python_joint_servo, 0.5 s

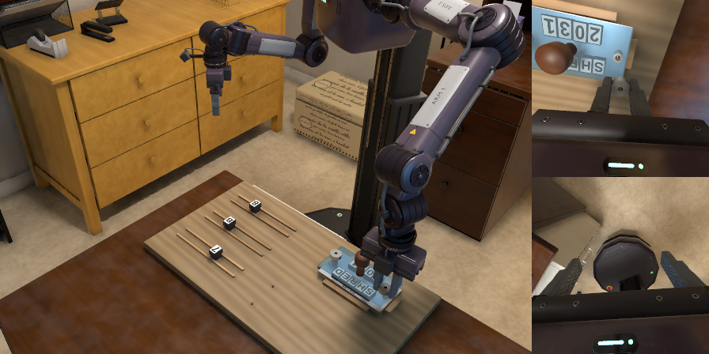R joints -2 0 -12 114 -2 -112 33, 418 -147 892, 0 0 -100, -34 -94 0, 110. L joints -6 97 -34 78 -51 14 112, 302 643 856, 0 0 -100, -51 86 0, 23. Torso joints 783. Base. Camera 777 1219 1656, -28 -75 -60, -94 35 1
right.servo_j([-0.027, -0.006, -0.206, 1.987, -0.029, -1.957, 0.580])
right.gripper.move(0.110)
left.servo_j([-0.100, 1.690, -0.597, 1.360, -0.898, 0.247, 1.955])
left.gripper.move(0.023)
torso.move(0.783)
base.move(0.000, 0.000, 0.000)

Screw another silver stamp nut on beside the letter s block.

right.servo_j([-0.026, -0.007, -0.206, 1.987, -0.030, -1.959, 0.581])
left.servo_j([0.025, 1.760, -0.836, 1.500, -0.767, 0.236, 2.806])
left.gripper.move(0.016)
